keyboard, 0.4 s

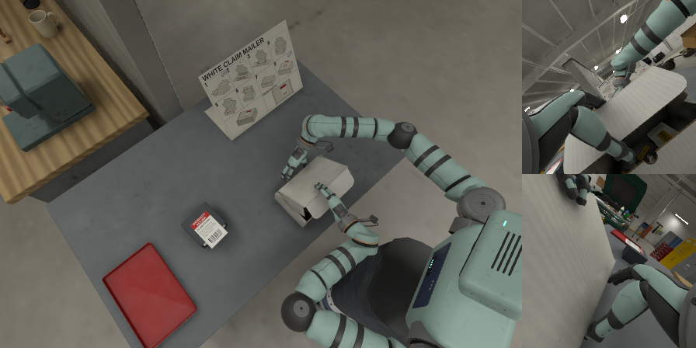R 134 1018 400, 6 97 -22, -78 -9 -62, 81, tips 14 -8 103, 18 82 106, 4 90 105. L 225 947 284, -25 79 55, 54 59 -60, 81, tips 13 5 105, 18 -89 104, 3 -90 105. Base. Camera 1887, 0 93 36, 100 0 0

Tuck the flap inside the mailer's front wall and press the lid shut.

R> thumb -1 0 0 index -1 8 -2 L> d15 r38 k10 l8 x1 thumb -1 7 -1
